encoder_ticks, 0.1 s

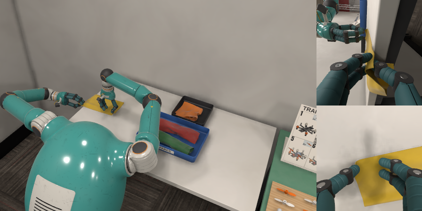R joints 126 13 -70 69 90 -94 -1, 473 170 32, 1 3 -100, 11 99 3, 33, tips 0 -25 145, 12 25 146, -12 24 147. L joints 35 89 -30 78 3 79 62, 471 359 8, 20 -98 -7, -1 7 -100, 0, tips 0 7 146, 12 -2 147, -12 -1 147. Torso joints 320. Base. Camera -632 -590 1163, 71 29 -64, 42 -91 5
3480,2198,1253,2833,3068,980,2039,33,0,-25,145,12,25,146,-12,24,147,2445,3056,1705,2940,2083,2943,2748,0,0,7,146,12,-2,147,-12,-1,147,320,0,0,2048

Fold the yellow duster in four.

3485,2187,1240,2812,3080,988,1979,33,0,-25,145,12,24,146,-12,24,147,2444,3056,1706,2941,2083,2943,2748,0,0,-20,129,12,20,135,-12,20,134,320,0,0,2048
